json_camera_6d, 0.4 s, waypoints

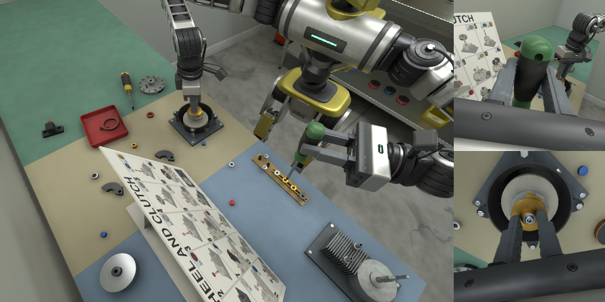R -103 -144 696, -5 55 83, 9 83 -55, 19. L 150 -18 397, -94 -27 19, 33 -78 54, 31. Base. Camera 594, 5 -55 -83
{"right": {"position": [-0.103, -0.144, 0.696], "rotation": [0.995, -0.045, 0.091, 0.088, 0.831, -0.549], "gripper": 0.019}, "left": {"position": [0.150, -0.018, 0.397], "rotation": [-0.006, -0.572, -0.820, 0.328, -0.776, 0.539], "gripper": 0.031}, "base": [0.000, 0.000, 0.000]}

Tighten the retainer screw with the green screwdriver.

{"right": {"position": [-0.103, -0.143, 0.698], "rotation": [0.781, -0.495, 0.380, 0.622, 0.668, -0.409], "gripper": 0.019}, "left": {"position": [0.150, -0.018, 0.397], "rotation": [-0.006, -0.576, -0.818, 0.336, -0.771, 0.541], "gripper": 0.000}, "base": [0.000, 0.000, 0.000]}
